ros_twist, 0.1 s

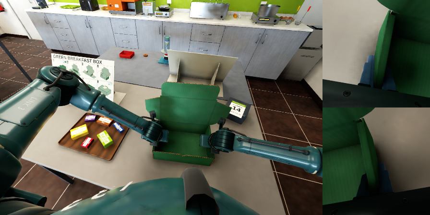R 478 -132 32, 48 3 -88, 7 -100 1, 9. L 459 112 31, 46 3 -89, 7 -100 0, 9. Base. Head 12 45. Camera 109 18 601, 69 15 -71, 21 -98 0

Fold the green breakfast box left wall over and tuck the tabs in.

right_twist: {linear: {x: -0.016, y: 0.122, z: -0.002}, angular: {x: 0.03, y: 0.02, z: -0.25}}
right_gripper: {position: 0.002}
left_twist: {linear: {x: 0.038, y: 0.121, z: -0.003}, angular: {x: 0.00, y: 0.01, z: -0.22}}
left_gripper: {position: 0.002}
cmd_vel: {linear: {x: 0.000, y: 0.000}, angular: {z: 0.00}}
head: {pan: 0.00, tilt: 0.00}
